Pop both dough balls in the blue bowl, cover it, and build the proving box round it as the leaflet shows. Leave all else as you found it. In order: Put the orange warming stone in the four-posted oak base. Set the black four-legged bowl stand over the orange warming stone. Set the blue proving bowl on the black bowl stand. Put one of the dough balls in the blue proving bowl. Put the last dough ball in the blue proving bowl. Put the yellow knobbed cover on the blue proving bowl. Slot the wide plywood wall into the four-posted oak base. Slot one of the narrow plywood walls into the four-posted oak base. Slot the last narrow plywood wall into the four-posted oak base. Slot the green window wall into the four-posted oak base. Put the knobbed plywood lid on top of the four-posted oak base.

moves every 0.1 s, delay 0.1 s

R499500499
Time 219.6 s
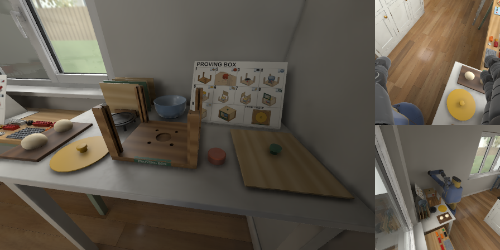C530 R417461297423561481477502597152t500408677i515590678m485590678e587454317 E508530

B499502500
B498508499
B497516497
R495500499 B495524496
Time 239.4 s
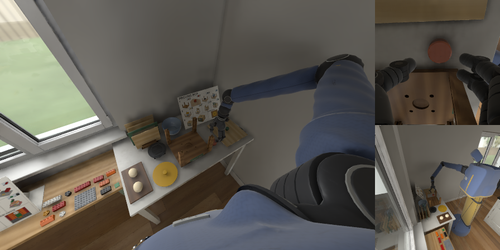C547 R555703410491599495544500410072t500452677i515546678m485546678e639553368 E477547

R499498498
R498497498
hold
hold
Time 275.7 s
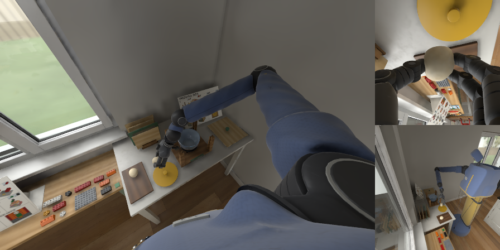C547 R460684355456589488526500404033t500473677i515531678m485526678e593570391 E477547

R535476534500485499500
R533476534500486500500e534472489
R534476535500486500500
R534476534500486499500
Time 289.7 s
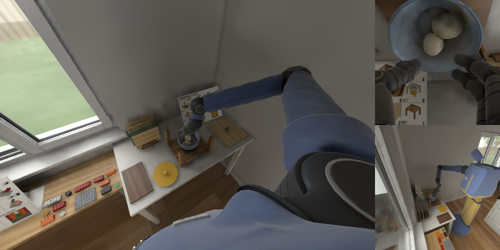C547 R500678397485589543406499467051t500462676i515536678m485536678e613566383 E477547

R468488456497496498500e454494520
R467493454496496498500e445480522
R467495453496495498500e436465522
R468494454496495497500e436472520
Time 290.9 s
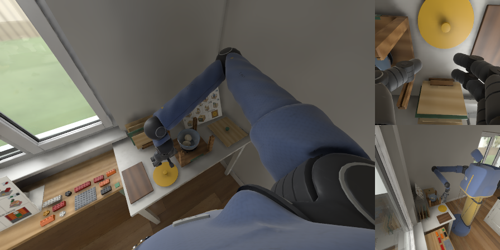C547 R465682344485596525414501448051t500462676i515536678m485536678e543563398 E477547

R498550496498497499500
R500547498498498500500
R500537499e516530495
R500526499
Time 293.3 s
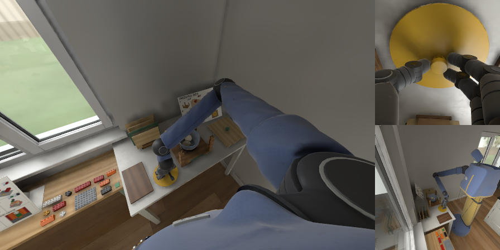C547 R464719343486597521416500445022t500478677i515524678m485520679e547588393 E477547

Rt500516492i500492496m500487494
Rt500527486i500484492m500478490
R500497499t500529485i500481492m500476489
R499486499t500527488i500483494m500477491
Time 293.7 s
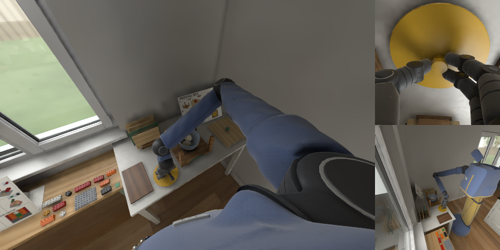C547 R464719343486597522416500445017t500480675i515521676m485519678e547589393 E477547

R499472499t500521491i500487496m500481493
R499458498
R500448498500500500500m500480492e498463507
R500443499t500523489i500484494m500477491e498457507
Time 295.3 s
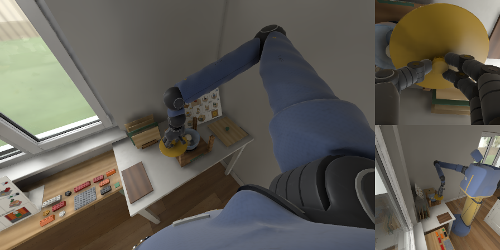C547 R484662371486597521416500445017t500481675i515521677m485519678e590540393 E477547

R532509543
R533511543
R530514541
R525525533e531515486
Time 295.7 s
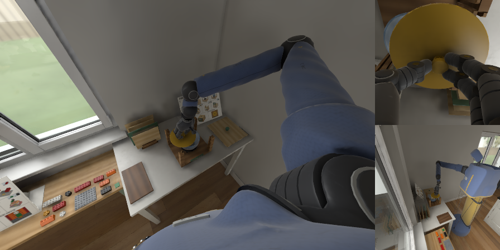C547 R498667390486597521416500445017t500481675i515521677m485519678e611546385 E477547

R517533523
R508532511
R502525502
R499513498
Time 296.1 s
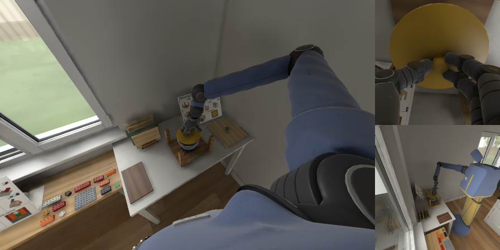C547 R504681399486597521416500445017t500481675i515521677m485519678e614553383 E477547

R499503497
R499498498
hold
hold
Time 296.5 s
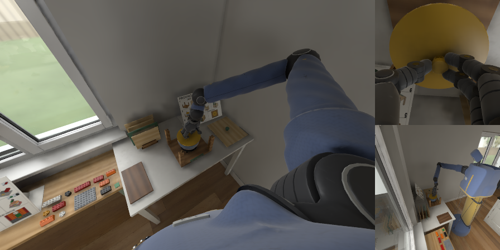C547 R504683399486597521416500445017t500481675i515521677m485519678e614554384 E477547

R499499499499500501500
R499500500497500502500
R500501500
R500503499
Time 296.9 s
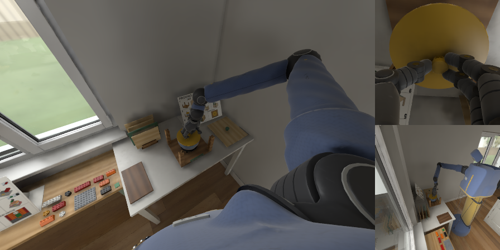C547 R504684399484597519416497445017t500481675i515521677m485519678e616554383 E477547

R499504497
R499504498
R499504498
R500504498
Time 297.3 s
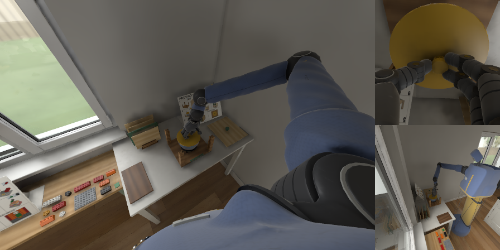C547 R504686399484597519416497445017t500481675i515521677m485519678e615556383 E477547

hold
R500498499
hold
hold
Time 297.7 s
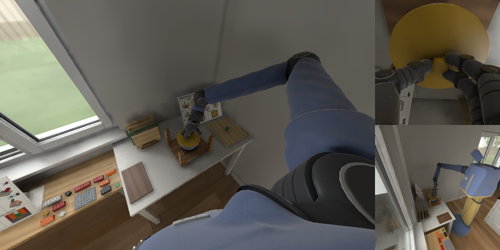C547 R504686399484597519416497445017t500481675i515521677m485519678e616556383 E477547

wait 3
Rt500518492i500487495m500482493
Rt500504499i500497499m500496499
R499497498t500499500i500501500m500501500
R499496498t500498500i500502500m500502500
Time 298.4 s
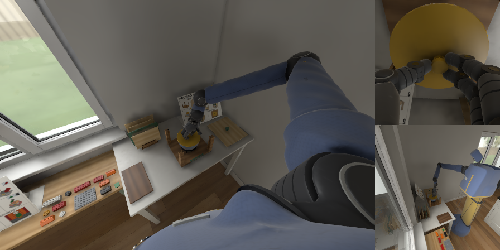C547 R504686399484597519416497445020t500479676i515522677m485521678e616556383 E477547

R499492499t500497500i500503500m500503500
R500488499t500495500i500505500m500506500
R500487498t500493500i500507500m500507499
R499489498i500504501m500505500
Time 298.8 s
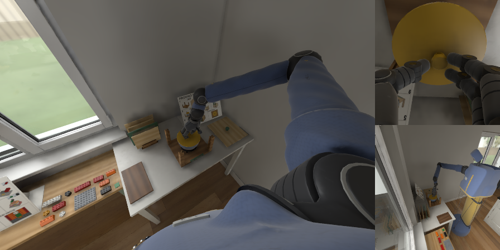C547 R504682399484597519416497445031t500473676i515527677m485526678e616554382 E477547

R499492499t500497501
Rm500501500
hold
Rt500499500
R499497498t500505500i500496500m500496500
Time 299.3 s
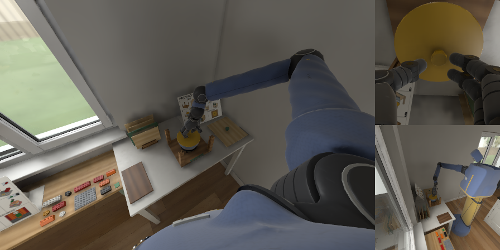C547 R504681399484597519416497445036t500470677i515529678m485529678e617554382 E477547

R499488498499503500500i500490500m500490500
R497477500498506500500t500505500i500495500m500495500
R486469504498511500500t500505500i500495500m500495500
R474468507497515500500t500503499m500498499
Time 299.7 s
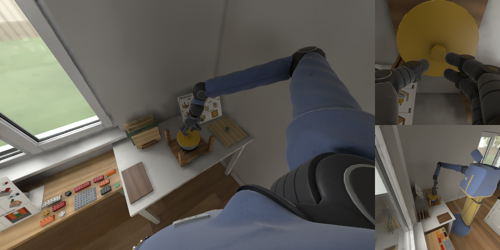C547 R502673400485597518412495453023t500476677i515522678m485522678e614550383 E477547

R460476512497518500500t500512495i500490497m500490497e457484519
R453488515496520500500t500504499i500497499m500497499
R449495516496522501500t500512496i500491497m500491497
R450497516496523501500t500499501i500500501m500500501
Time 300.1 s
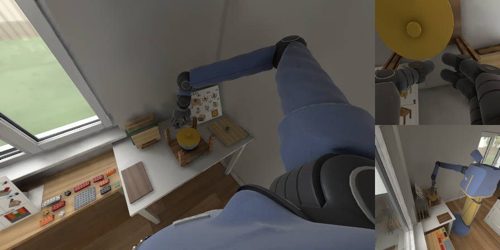C547 R484666407490598516402493481008t500485674i515515676m485515676e594545392 E477547

R451498516496523502500t500507498i500493499m500494499
R450497516497524503500t500492503i500505502m500505502e451507511
R451499516497525503500t500493503m500505502e451506509
R451499516497525503500
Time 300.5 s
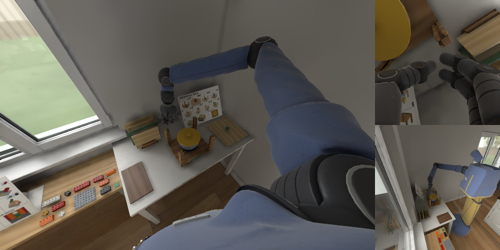C547 R463666414492599514402490517011t500483675i515516677m485516677e571547397 E477547

R450499517498525504500
R450500517498525504500
R451500516498524504500
R451499516499523504500e453510500
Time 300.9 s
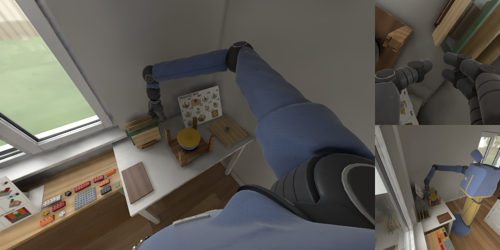C547 R442667422492599512416487553015t500480676i515518678m485518678e551553398 E477547

R451499516500522504500e454509497
R451500516500520504500e453512496
R451500516501519504500e452512494
R451503515501517504500e451514492
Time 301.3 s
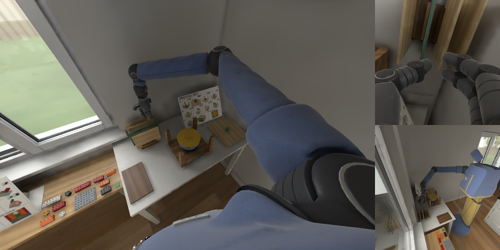C547 R421667429491599513437484576016t500480676i515518678m485518678e531556396 E477547

R453503516501512503500e453510489
R459511513501508502500e454513488
R473515508
R488516503
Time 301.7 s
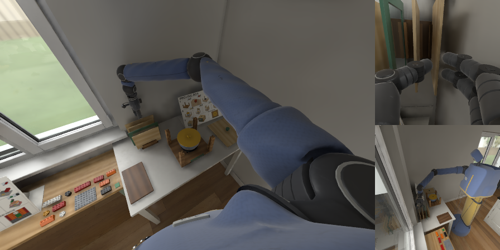C547 R404672435491599514449483584016t500480676i515518678m485518678e513561392 E477547

R498509501
R501503499501500501500
hold
hold
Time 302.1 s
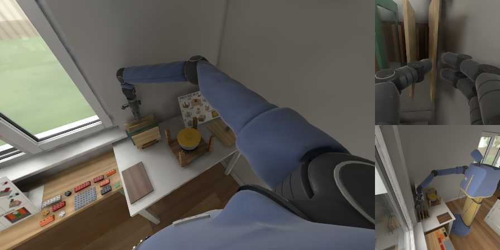C547 R404675436490598515449482584016t500480676i515518678m485518678e512563391 E477547

hold
hold
R499507499
R499516500501500499500
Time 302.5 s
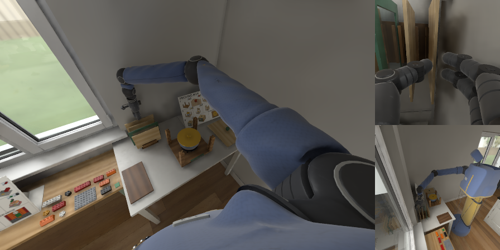C547 R403677436490598515449482584016t500480676i515518678m485518678e512564391 E477547

R499520500
R499517500
R500510499
R499501498500500500500
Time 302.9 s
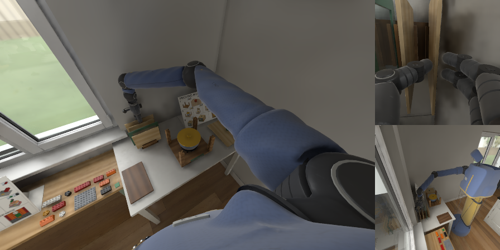C547 R403684436491598516448482584016t500480676i515518678m485518678e510568390 E477547

R499497498
hold
Rt500504500i500497500m500496500
Rt500505500i500496500m500495500
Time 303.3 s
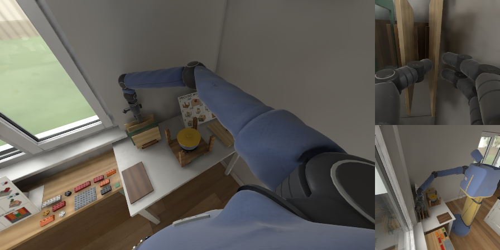C547 R403684437491598515448482584014t500481677i515518678m485518678e510568390 E477547

Rt500505500i500496500m500495500
Rt500505500i500496500m500495500
Rt500505500i500496500m500495500
Rt500500501i500496500m500499500
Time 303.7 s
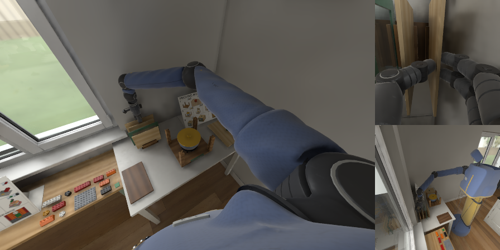C547 R403684436491598515448482584004t500487677i515513678m485513679e510568390 E477547

Rt500501499i500499500m500498499
Rt500506497i500497498m500495497
Rt500512495i500493497m500491497
Rt500515494i500491496m500489496
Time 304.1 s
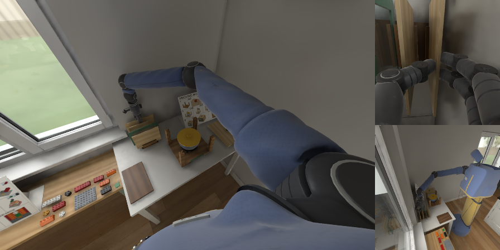C547 R403684436491598515448482584002t500487676i515512678m485512678e510568390 E477547

R500496498
R500487498t500513494i500490496
R500474498e500486501
R500460498e501477502
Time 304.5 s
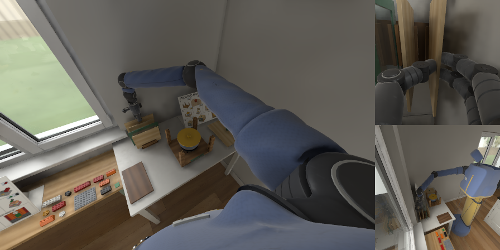C547 R403678436490598516448482584001t500488676i515512678m485512678e511565390 E477547

R501450498e499474503
R500446498e500473502
R501444498499500499500e498469501
R502444498
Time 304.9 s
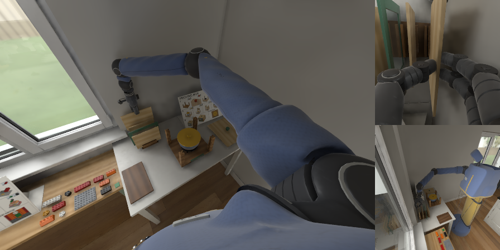C547 R404657436491598516448482584001t500488676i515512678m485511678e513552392 E477547

R504445497499500499500e496442496
R514450495e504433496
R526451494499501499500e518444498
R539464492498501499500e532460501
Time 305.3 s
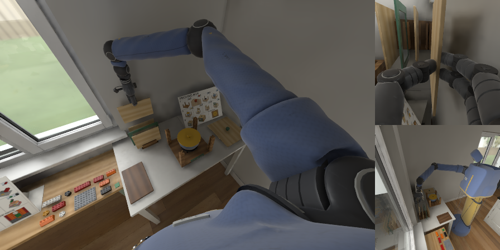C547 R412634435492599515449483584001t500488676i515512678m485511678e519527392 E477547

R548480492e540473503
R553488492498500499500e546484505
R553494491e548494505
R552496490e548498504
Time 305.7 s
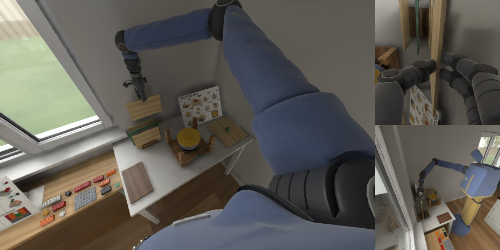C547 R431630432492599513449485585001t500488676i515512678m485511678e539518393 E477547

R552497489499500499500e549501503
R552498489498500499500e548501501
R553500489e548502499
R553500489e548502497
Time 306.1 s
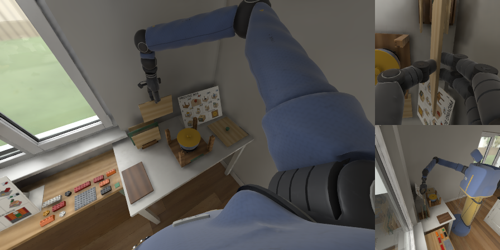C547 R453630428493599512449486585001t500488676i515512678m485511678e562517393 E477547

R553499490499501499500
R553499490
R552501490499500498500
R549504490e543505491
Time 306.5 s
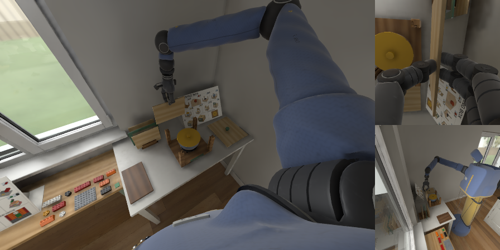C547 R479631424494599511449487585001t500488676i515512678m485511678e583518391 E477547

R543509491499500499500e539507491
R528514494e525511495
R512516496e510510499
R502511498e502508501
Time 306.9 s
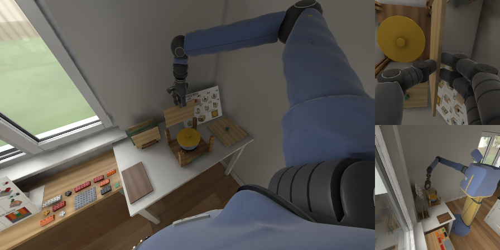C547 R489637422494599510449488585001t500488676i515512678m485511678e594521388 E477547

Re501505501
hold
hold
hold
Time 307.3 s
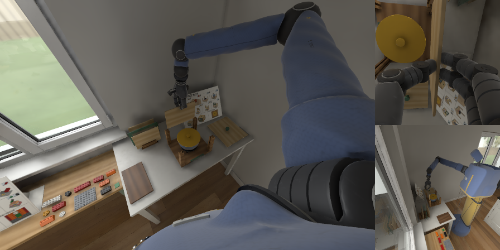C547 R489638422494599510449488585001t500488676i515512678m485511678e595522388 E477547

hold
R500499498
R500501497
R500503497500499499500
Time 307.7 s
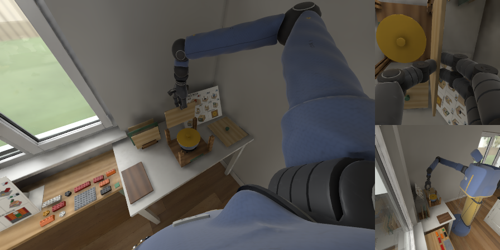C547 R489639422494599510449488585001t500488676i515512678m485511678e595522388 E477547

R500504497
R500504498
R500503498
R500503498
